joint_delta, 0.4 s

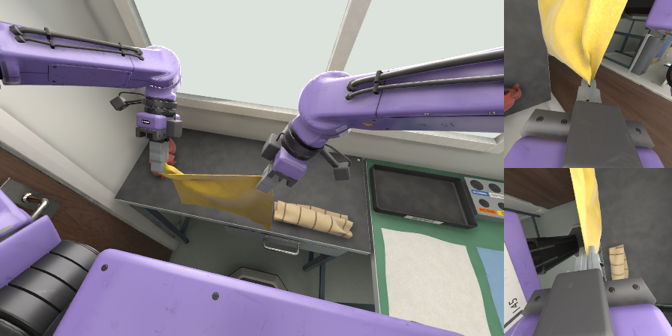R joints 160 7 41 120 23 -53 -41, 325 31 1083, -19 37 -91, 98 -1 -21, 5. L joints 149 41 20 112 6 -118 -22, 330 285 1060, -66 1 -75, -75 1 66, 2. Torso joints 776. Base. Head 12 58. Camera 117 14 1477, 52 11 -85, 21 -98 0

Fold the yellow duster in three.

R464470510490490551480495 L469521488492454520476498 B500500500
